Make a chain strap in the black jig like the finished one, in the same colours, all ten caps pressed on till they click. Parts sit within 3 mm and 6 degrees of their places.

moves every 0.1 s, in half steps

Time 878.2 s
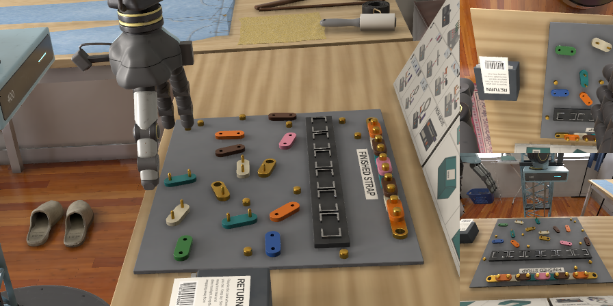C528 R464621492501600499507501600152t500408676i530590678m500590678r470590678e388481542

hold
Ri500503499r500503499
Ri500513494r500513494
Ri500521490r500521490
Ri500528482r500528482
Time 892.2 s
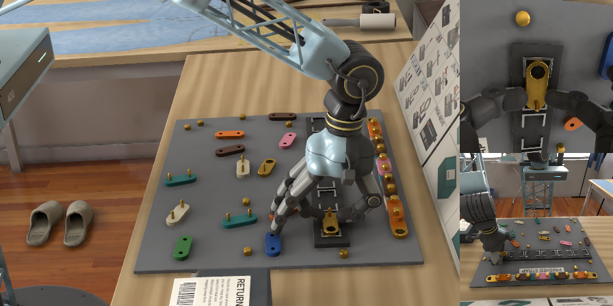C528 R529680522486599501401486505018t500478658i530594676m500520661r470594676e444547508

R500500500t500499500m500501500
hold
Rt500498501m500501500
Rt500497500i500509496m500503500r500509496
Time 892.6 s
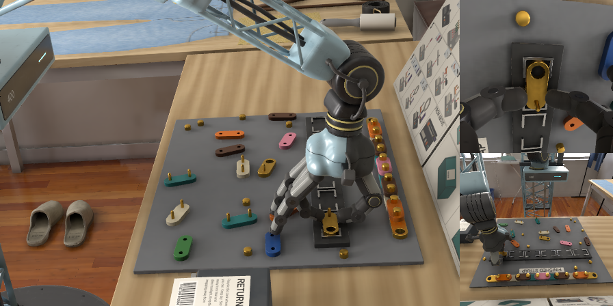C528 R529680522486599501401486505020t500477658i530594676m500521661r470594676e444547508

Rt500497500i500519490r500519490
Ri500523486r500523486
R500496500i500519486r500519486
R500482500t500499500r500511491
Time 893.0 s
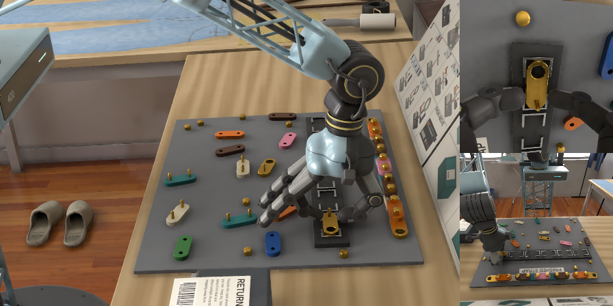C528 R529680522486599501401486505025t500475658i530617663m500523661r470617663e444547508

R496468501i500508493r500508493e487482498
R473460509500504500500r500505496e473464495
R448460515500508500500i500503498r500504497e458446493
R422470519500512498500i500502499e450436494
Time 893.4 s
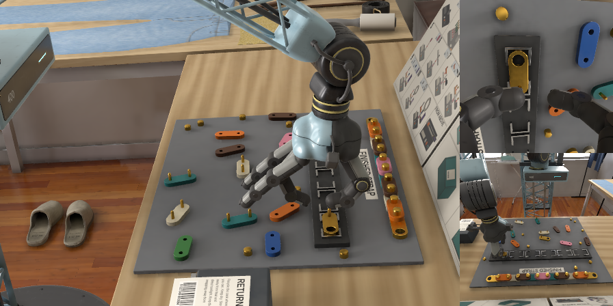C528 R522672525487599501401487509025t500475658i530624657m500523661r470624657e439540507

R409484524500512498500e446436495
R401496527500514500500e447440497
R401496527500514500500
R399498527500514500500
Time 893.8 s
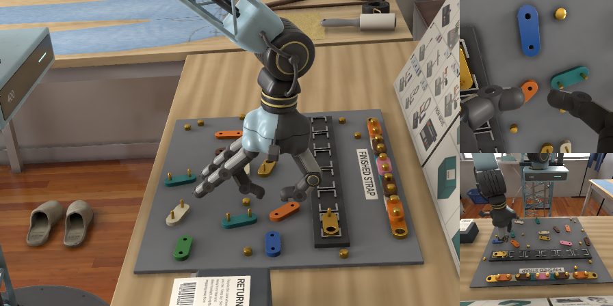C528 R502671530489599502402489519025t500475658i530625657m500523661r470625657e428526507

R399498527500514500500
R399500529502516500500
R401500529502516500500
R399500527500514500500
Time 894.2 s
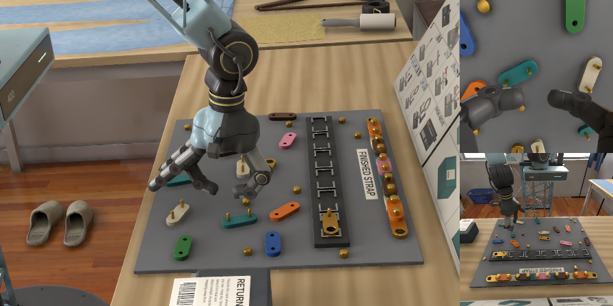C528 R482671536490599503405490529025t500475658i530624657m500523661r470625657e419515510

R401502527500514500500
R407508526500512500500
R421514522500512500500
R446520515
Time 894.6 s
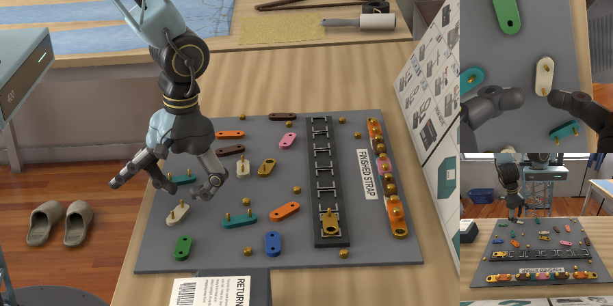C528 R464673541492600503408491538025t500475658i530624657m500523661r470625657e413506515

R473524509502504502500
R490520504
R496510501
R498502500
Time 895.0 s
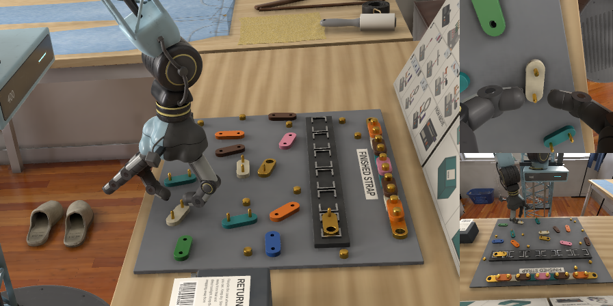C528 R461676542491600504408490539025t500475658i530624657m500523661r470625657e414507515

hold
hold
R500508500
R500518500
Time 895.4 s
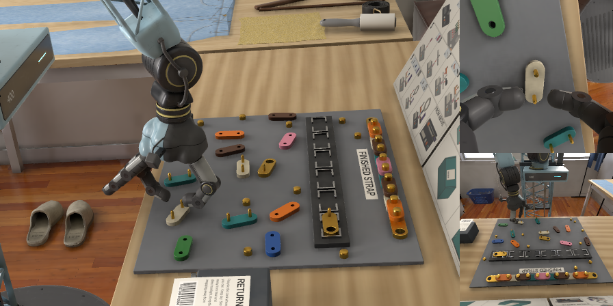C528 R461677542491600504408490539025t500475658i530624657m500523661r470625657e415508515

R500526500e519518495
R500528502e522518496
R500526502e522516498
R500522500e518514499
